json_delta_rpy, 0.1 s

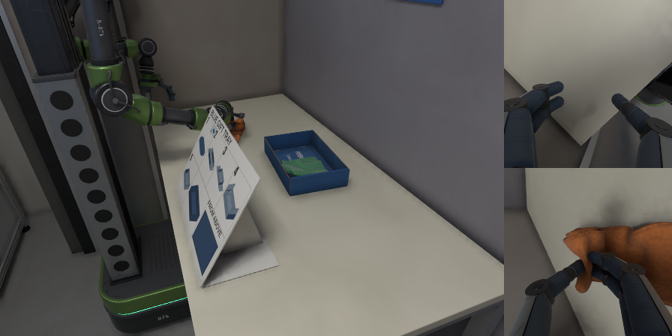R 442 23 56, 39 63 -67, -35 -57 -74, 3, tips 0 -12 145, 12 9 147, -12 9 148. L 189 204 113, 37 4 -93, -78 -52 -34, 66, tips 0 42 146, 12 -41 146, -12 -41 147. Base. Camera 156 -1223 625, 24 81 -53, 95 -30 -4

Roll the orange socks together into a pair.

{"right": {"position": {"x": 2.4, "y": 3.0, "z": 0.6}, "grip": 0.00}, "left": {"grip": 0.53}}
